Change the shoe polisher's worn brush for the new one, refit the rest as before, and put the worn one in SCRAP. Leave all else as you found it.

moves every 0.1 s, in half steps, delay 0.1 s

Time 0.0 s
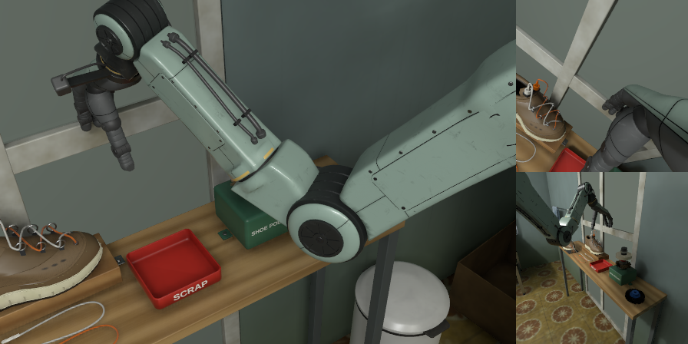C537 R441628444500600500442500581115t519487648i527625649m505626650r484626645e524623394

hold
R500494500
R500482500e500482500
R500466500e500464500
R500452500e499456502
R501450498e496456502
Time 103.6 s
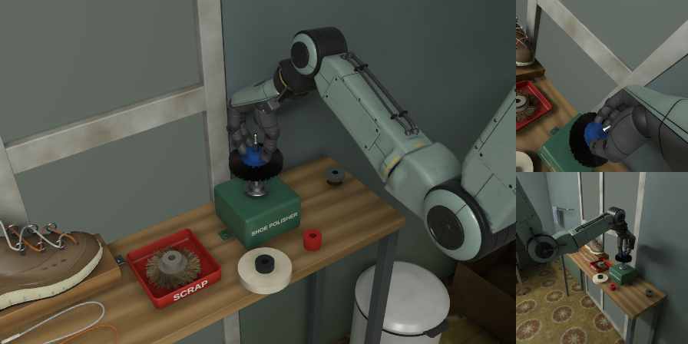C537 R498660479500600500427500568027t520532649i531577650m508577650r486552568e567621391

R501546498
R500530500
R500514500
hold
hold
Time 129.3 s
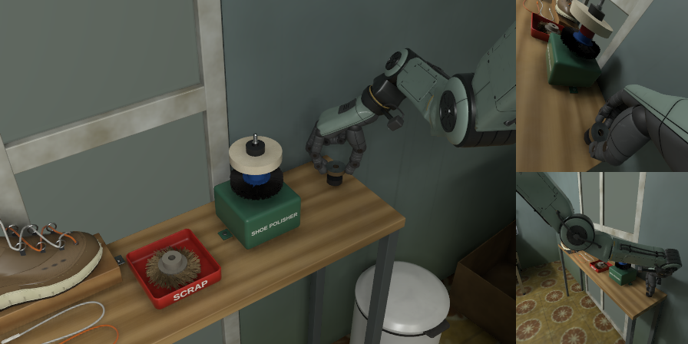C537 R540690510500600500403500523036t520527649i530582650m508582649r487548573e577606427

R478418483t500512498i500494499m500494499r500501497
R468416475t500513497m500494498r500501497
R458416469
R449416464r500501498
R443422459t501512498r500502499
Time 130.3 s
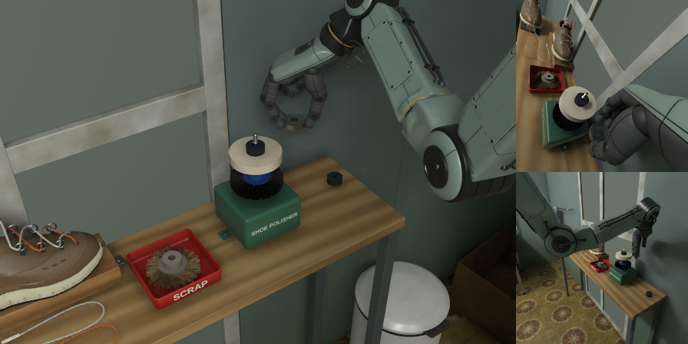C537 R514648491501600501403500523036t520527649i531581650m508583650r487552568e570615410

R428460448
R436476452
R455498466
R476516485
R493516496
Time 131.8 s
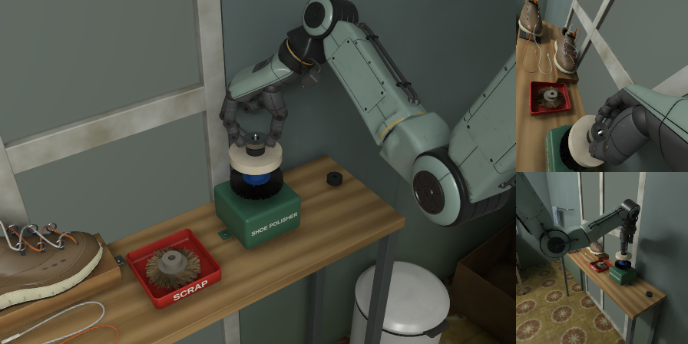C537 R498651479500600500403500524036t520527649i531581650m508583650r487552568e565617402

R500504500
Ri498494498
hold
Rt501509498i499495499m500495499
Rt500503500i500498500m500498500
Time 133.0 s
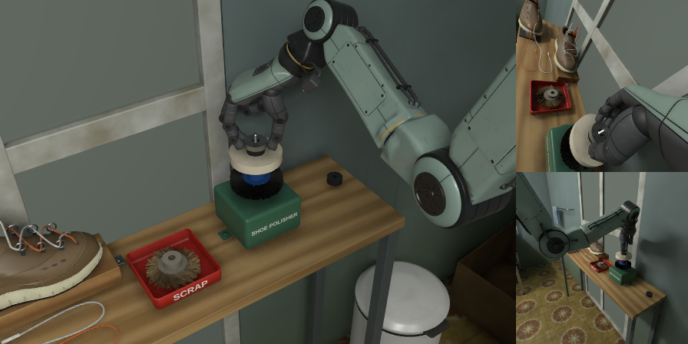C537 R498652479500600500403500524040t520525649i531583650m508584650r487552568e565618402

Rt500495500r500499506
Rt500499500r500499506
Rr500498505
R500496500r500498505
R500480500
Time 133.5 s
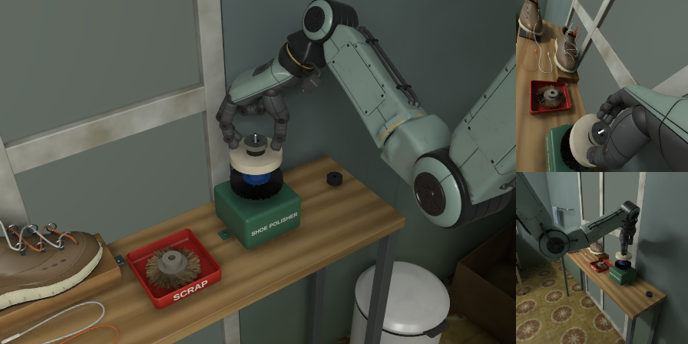C537 R498652479500600500403500524057t519518649i531594650m508594650r487550577e565618402

R503462503
R519446514
R540444530
R563474547
R578510557
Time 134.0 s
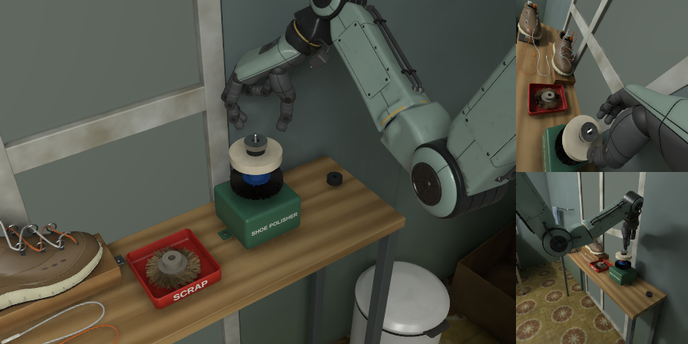C537 R501643481500600501403500524057t519518649i531594650m508594650r487548580e565616406

R581540559
R576554556
R570566550
R564572548500498500500
R561578545
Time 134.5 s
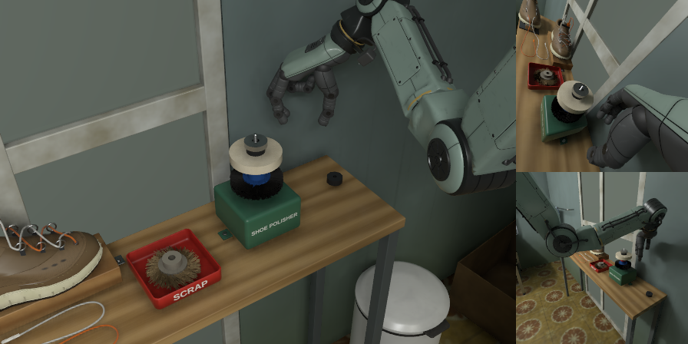C537 R521650496500600500403500523057t519518649i531594650m508594650r487548580e572614413

R557582541501500498500
R551590536
R542592531
R531590522
R519582514
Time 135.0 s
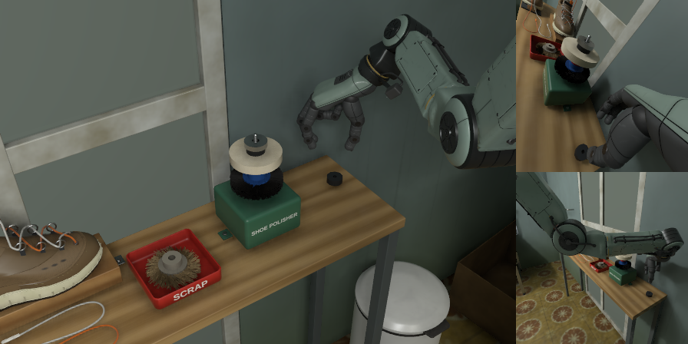C537 R538676508500600499403500523057t519518649i531594650m508594650r487548580e577609422

R508564507
R502542501
R500518500
R498506499
hold
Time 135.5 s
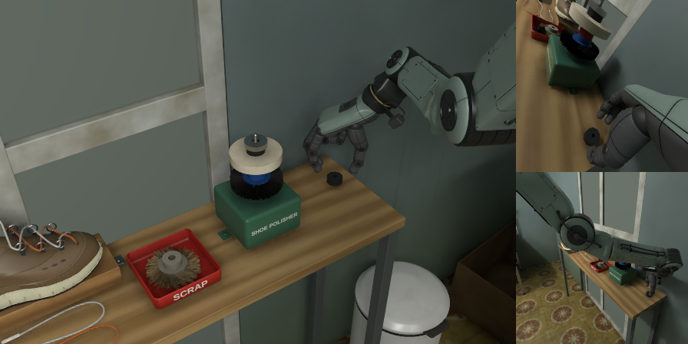C537 R540691510500600500403500523057t519518649i531594650m508594650r487548580e578606427

hold
R498514499t500502500i499498500m500498500
R500530497t500505500i499495500m500495500
R500534497t500505500
R500528500t500505500i500495500m500495500
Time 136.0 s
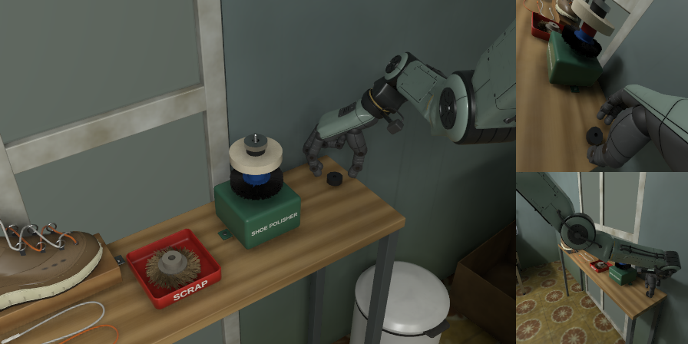C537 R540694509500600500403500523053t519520649i531591650m508592650r487548580e577605428

R500516500t500504500i500495500m500495500
R500506500t500504500i500495500m500495500
Rt500504500i500495500m500495500
Rt500504500i500495500m500495500
Rt500504500i500495500m500495500
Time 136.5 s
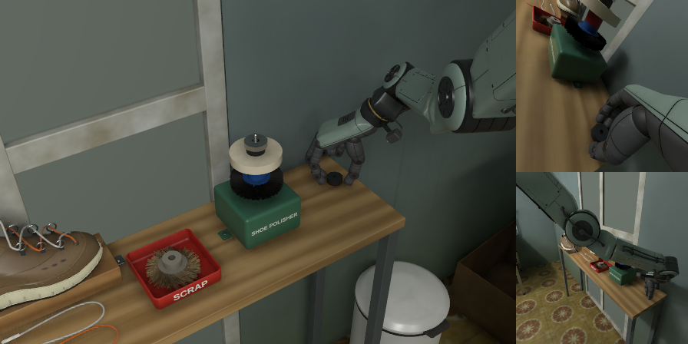C537 R540699509500600500403500523038t520527649i530583650m508584650r487548580e577603431

Rt500505500i500495500m500495500
Rt500505500i500495500m501495500
Rt499500500i500498500m501500500
Rt500507498i500498499m500497498r500500499
Rt501515496i499495498m499494497r500500497
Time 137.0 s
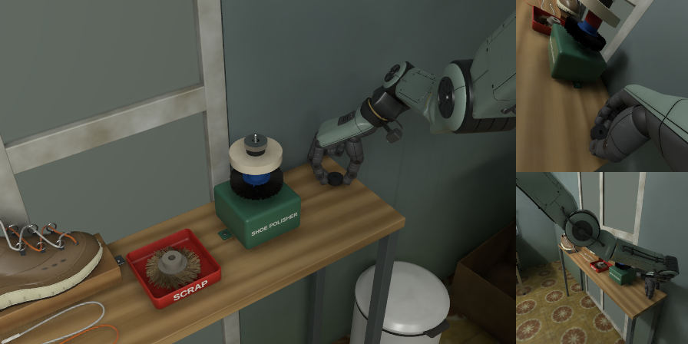C537 R540698510500600500403500523030t520530649i531578650m508579651r487548580e577603431

R500498500t502520495i499492498m499491497r500500496
R499482502i499492498r500500496
R498462499500498500500i499491498m500491497r500500497
R494438495500492500500r500500497
R486422488500486500500r500500497
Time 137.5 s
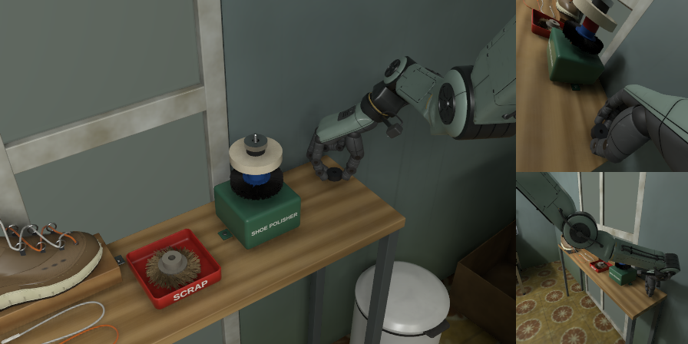C537 R540696510500600500403500523027t520532648i531578650m508579650r487548575e577605428

R475410481500478500500
R464404474498472499500r500501497
R454404468498468499500
R448408463497466500500
R443412459497464500500r500501498
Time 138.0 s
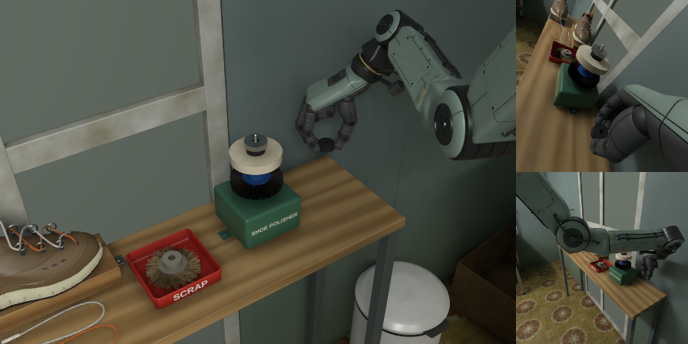C537 R532670504500600501400500501027t520532649i531577650m508579650r487549570e574608423

R439416458497462500500
R434422454497462500500
R430426453497462500500r500502499
R427430450497464500500
R424438447499468502500
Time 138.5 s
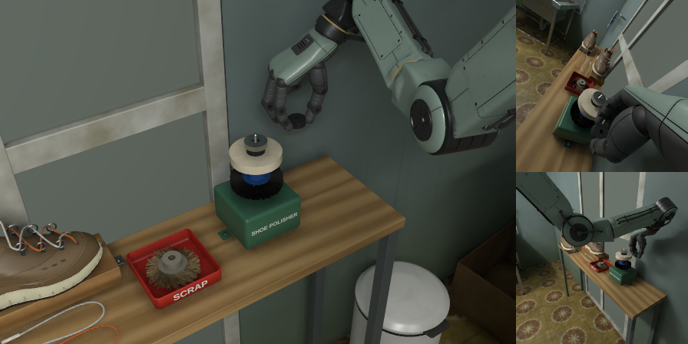C537 R516648492500600501406501467027t520532649i531577650m508579650r487551568e566606425

R427462447499474502500
R434486454497480500500
R458510469497488500500
R482524487499494502500
R497520497
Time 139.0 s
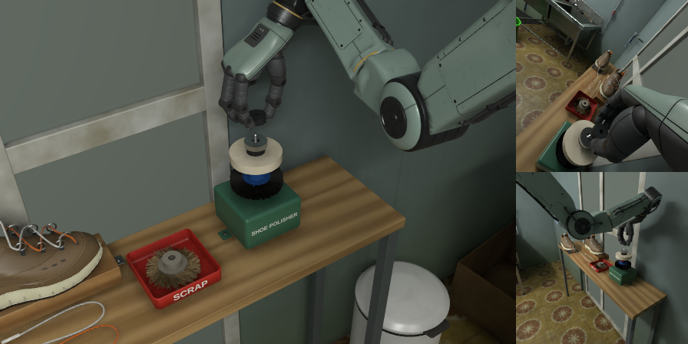C537 R498640480500600500415501448027t520532649i531577650m508579650r487552567e556604424

R500508500
R500500500500500500500
hold
R500500500
R500506500
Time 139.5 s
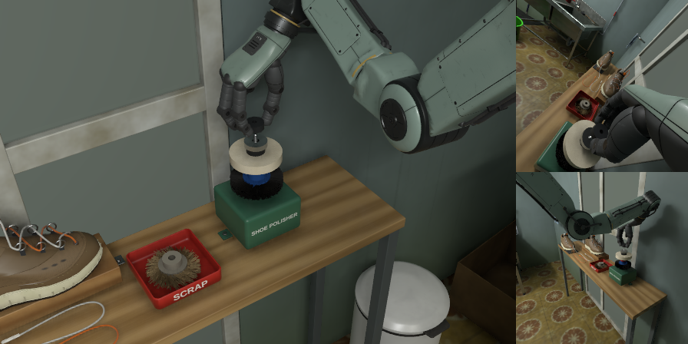C537 R498643479500600500415500447027t520532649i531577650m508579650r487552567e556604424

R503512500
R501514498t503517496
R500512500
R500506500
hold
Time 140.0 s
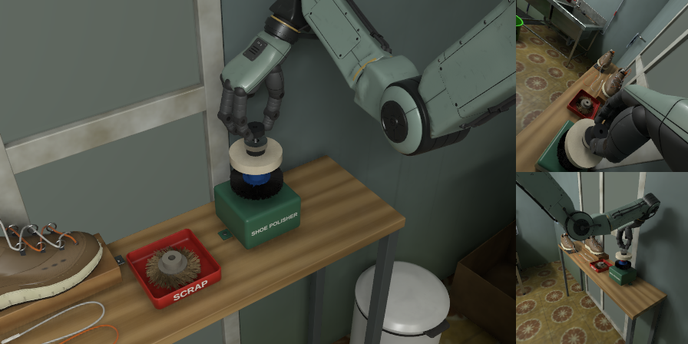C537 R498646479500600500415500447027t521532649i531577650m508578650r487552567e556604423

hold
R500502500
R500506500
R499508502500502500500
R499506502500504500500
R500504500500506500500
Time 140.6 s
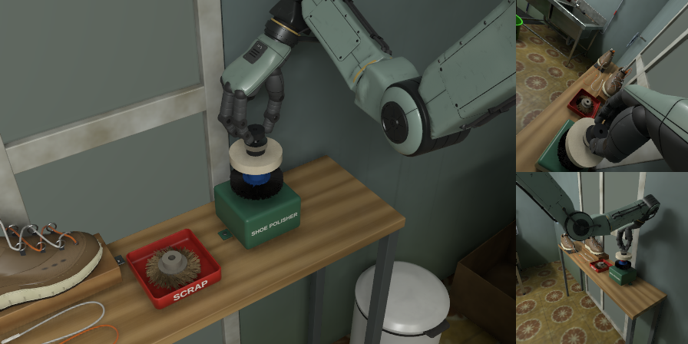C537 R498647479500600500415500447027t521532649i531577650m508578650r487552567e556605423

R498502499500514500500
R500502500500542500500
R500502500500572500500
R500502500502586501500
R500502500502586501500
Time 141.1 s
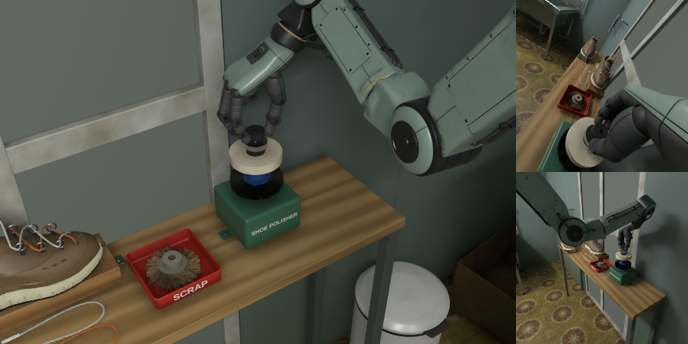C537 R498647479500600499403500476027t521532649i531577650m508578650r487552567e560610416

R500502500500582500500t501518495i498491497
R498502499500578500500
R500500500501574498500
R500500500503572500500
R500500500503570500500
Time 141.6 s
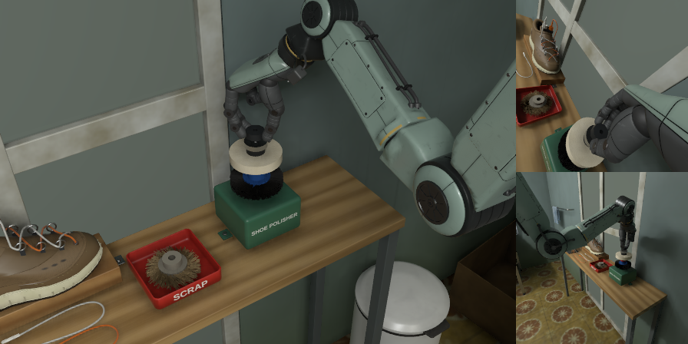C537 R498647479500600499413500550027t520532649i530577650m508578650r487552567e565619398

R500500500500568500500
R500500500500568500500
R500500500501570498500
R500500500501570498500
R500500500500568500500
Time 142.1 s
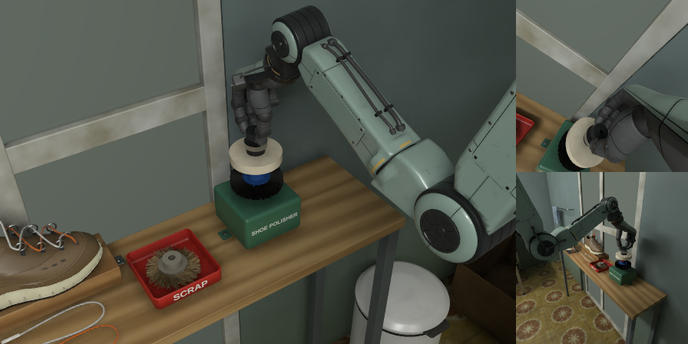C537 R498647479500600500462500593027t520532649i530577650m508578650r487552567e564621390

R500500500500570500500
R501500498500574500500
R500500500498576499500
R498500499498580499500
R498500499498584499500
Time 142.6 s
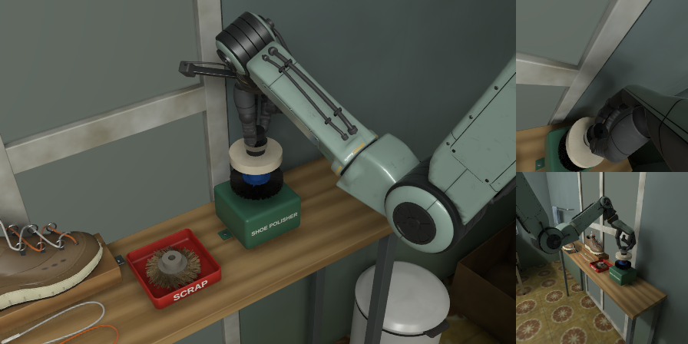C537 R498647479499600500523500597027t520532649i531577650m508578650r487552567e553617394

R500500500498580499500
R500500500500550500500
R500500497500518500500
hold
hold
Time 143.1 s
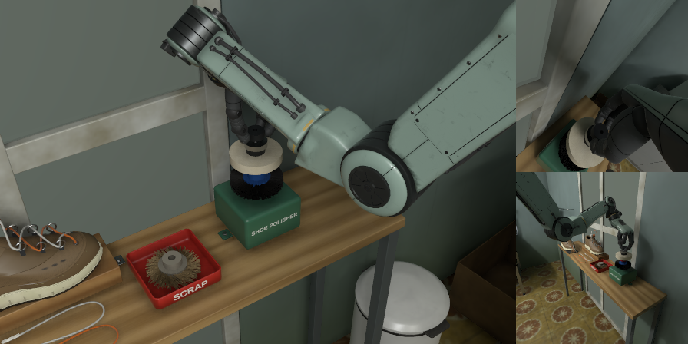C537 R498647479500600501575500566027t520532648i530577650m508578650r487552567e542611401

R500500500498498499500t501513497i499493498m500494498
R498498499498496499500t500504499i500498499m500498499
R498498499500492500500t500499500i500501500m500501500
R500498500500484500500
R500498500499458502500t500499500
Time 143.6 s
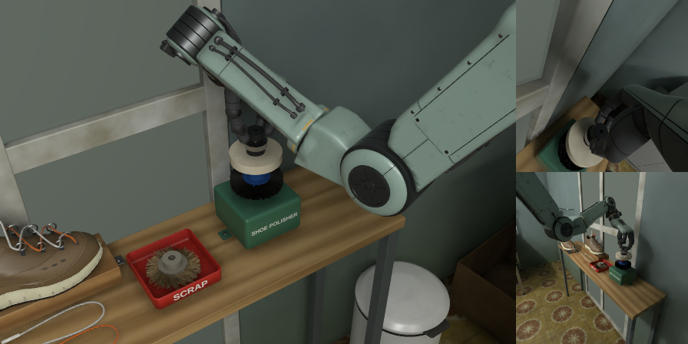C537 R498647479501600500573499568029t521531649i531579650m508580650r487552567e542611401

R500500500499430502500t500499500i500501500m500501500
R501500498502418501500t500497500i500503500m500503500
R501500498502420501500t499494500i500507500m500506500r500498503
R500500500502422501500t499496500r500497507
R500500500502426501500t499498500i500503500r500497508
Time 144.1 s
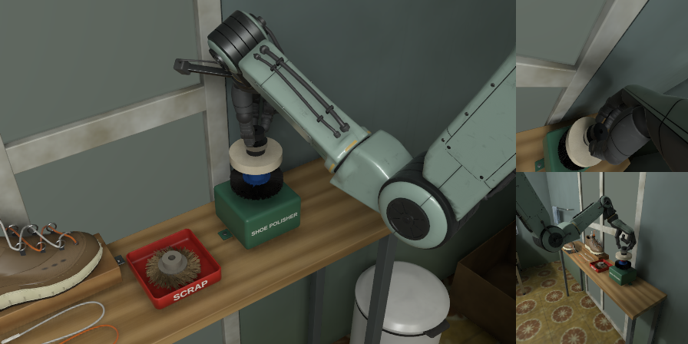C537 R498647479500600500522500598037t520527649i531583650m508583650r487551568e554618393

R502500501500430500500r500499507
R502500501500432500500t500501500r500500505
R500500500500432503500t500501500
R500500500500432503500r500500502
R502500501499432502500
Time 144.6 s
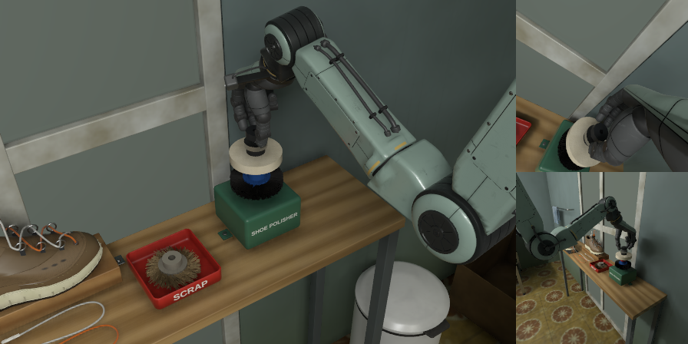C537 R498647479501600500456500590042t520526649i531586650m508587650r487549578e564621390

R502502501499432502500
R500500503499430502500
R500500500500430500500
R500500500500428500500
R502502501497424500500
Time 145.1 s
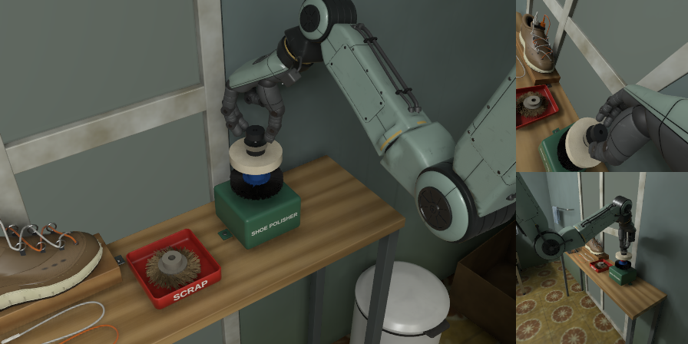C537 R498647479500600501410500544041t520526649i531586650m508587650r487549579e565619398

R500500503497422500500
R500500503498418499500
R500500500498414499500
R500498500498416499500
R500498500497442500500
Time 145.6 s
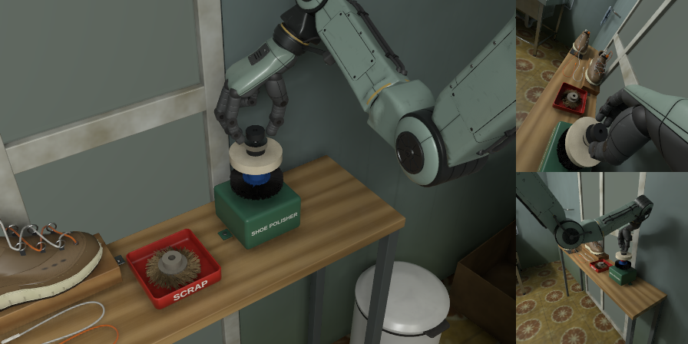C537 R498647479500600501405500470041t520526649i531586650m508587650r487549579e560610417

hold
R501500498498496499500
R501498498
Rt500501500i500499500m500498500
R500500500t500504500i500495500m500495500
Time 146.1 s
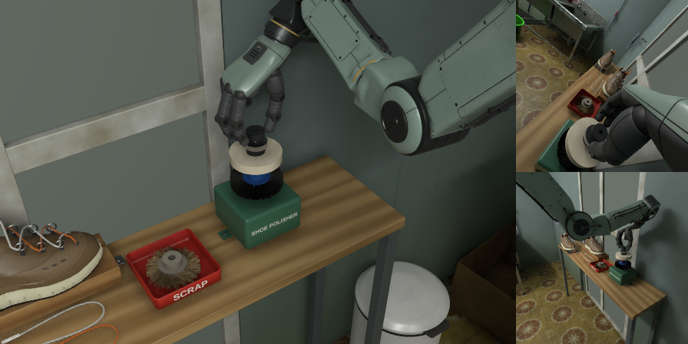C537 R498647479500600500416500446041t520526649i531586650m508587650r487549579e556604423

R500500500500502500500t500505500i500495500m500494500
Ri500495500m500494500
R501500498500502500500t500499500i500495500m500494500
R501500498500504500500i500495500m500494500
R500500500500504500500t500499500i500494500m500499499
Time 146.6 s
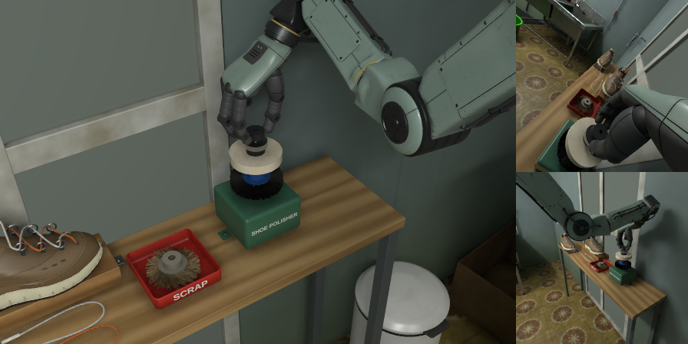C537 R498647479500600500415500447032t520529649i531580650m508579650r487549579e557605423

R502502501500506500500t500507499i500498499m500497498
R502502501500508500500t501515497i499495498m500494497r500500497
R502500501500534500500t502521495i498492497m500490496
R500500500500568500500t501515497i499494498m500492497r500500496
R500500500501584498500t501513497r500500497
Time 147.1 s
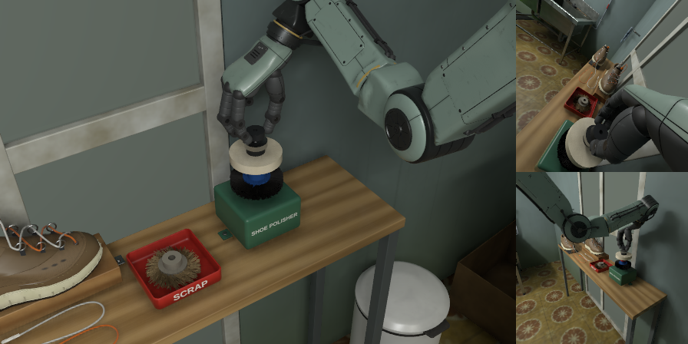C537 R498647479500600500411500454029t519530649i531578650m508578650r487549578e558607420

R501500498500584500500t501515496i499493498m499491497r500500497
R501500498502582501500t502517496i498492498m499490497r500500497
R500500500502580501500t502518496i498491498r500501497
R500500500500576500500r500501497
R501500498501572498500m500490496r500501497
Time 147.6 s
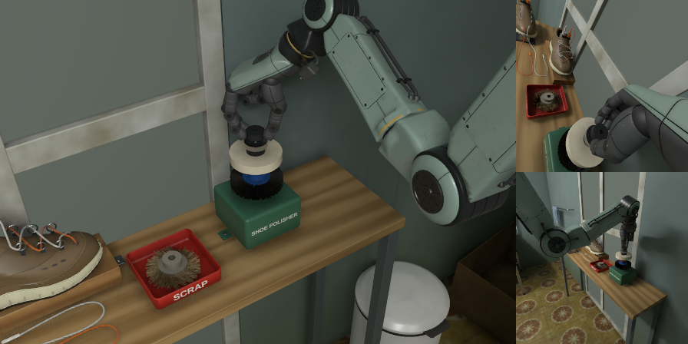C537 R498647479500600500404500528028t519531648i531578650m508578650r487549573e565618401

R501500498501570498500
R500500500501568498500r500501497
R501500498501568498500
R501500498500568500500
R501500498500568500500
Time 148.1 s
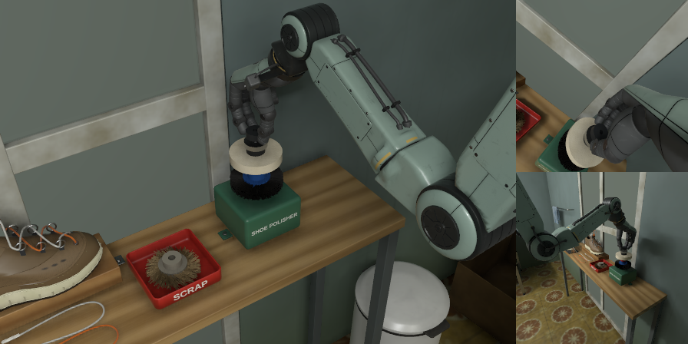C537 R498647479500600500443500582028t519531649i530578650m508578650r487551568e565621391

R501500498501568498500
R501500498500570497500
R501500498498574499500
R501500498498576499500
R501500498498580499500
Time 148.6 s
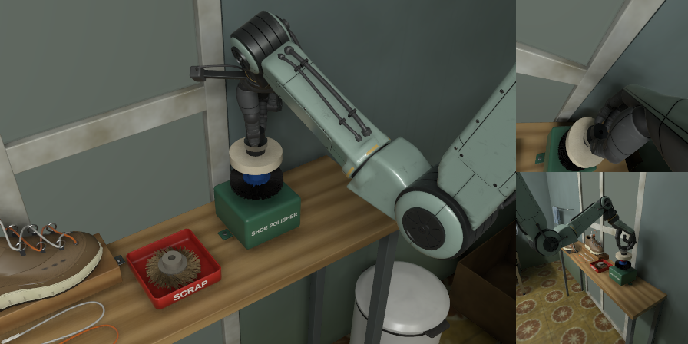C537 R498647479499600500512500599028t520531649i531578650m508578650r487551567e557619392

R501500498498584499500
R500500497498584499500
R500498497500558497500
hold
R501498498500502500500
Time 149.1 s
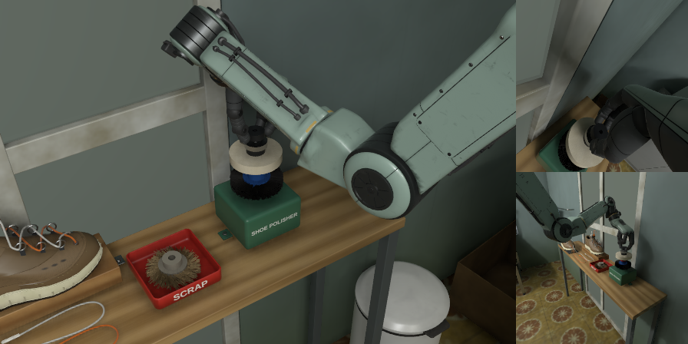C537 R498647479500600500572500569028t520531649i531578650m508578650r487551567e542611401

hold
Rt500515496i499492497m500492497r500501500
Rt500506499i500497499m500497499
R500500497499496502500t500499500i500501500m499500500r500499500
R500500497499492502500m500501500r500499500
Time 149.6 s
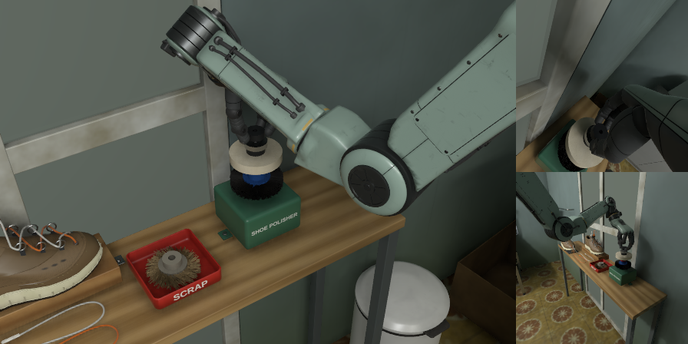C537 R498647479500600500575499566029t520531649i531578650m508578650r487552567e542610401

R501500498500488500500t500499500
R500500500500464500500t500499500i499500500m500501500
R498500499500434500500t500498500i500502500m500502500
R500500500500420500500t500495500i500507500m500507500r500499502
R501498498502420501500t499497500i500507500r500499506
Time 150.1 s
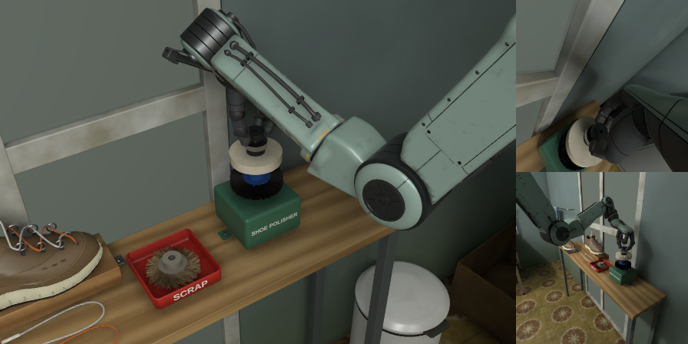C537 R498647479500600500559500580032t520529649i530581650m508580650r487551567e548614397

R500498500502422501500i500504500r500497507
R499500502502424501500r500499507
R500500503500428503500i500499500r500500506
R502500501500430503500m500499500
R502500501502432501500r500500503
